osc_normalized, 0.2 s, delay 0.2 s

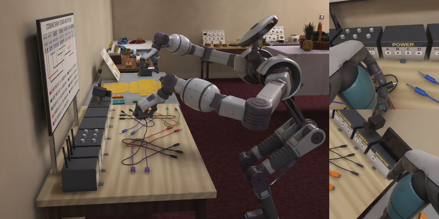R 782 -379 232, 0 -1 -100, 93 38 0, 83, tips 21 -14 152, 22 125 154, 8 54 93. L 837 274 117, 16 -35 -92, -91 -42 1, 0, tips 24 -43 133, 28 -68 136, 9 -56 79. Base. Camera 874 1960 702, -8 -95 -30, -100 9 0

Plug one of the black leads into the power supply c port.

[0.000, 0.000, 0.000, 0.000, 0.000, 0.000, -0.40, 0.000, 0.000, 0.000, 0.000, 0.000, 0.000, 0.000, 0.000, 0.000, 0.079, -0.041, 0.001, -0.001, -0.005, 0.219, 1.00, 0.000, 0.000, 0.000, 0.000, 0.000, 0.000, 0.000, 0.000, 0.000, 0.000, 0.000, 0.000]
